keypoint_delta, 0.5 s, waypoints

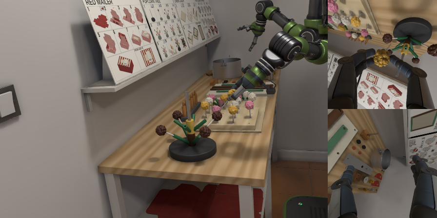R 486 199 1961, -44 52 73, -27 -86 44, 126, tips 0 -75 146, 12 74 147, -12 74 147. L 213 295 1063, -49 61 63, -59 30 -75, 31, tips 0 24 144, 12 -24 146, -12 -24 146. Base. Camera 507, -4 29 96, 99 12 0

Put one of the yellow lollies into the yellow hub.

R500500499500500501499499501i500500500m500500500 L474544455477458514461470493t500490497i500508498m500508498 B500500500
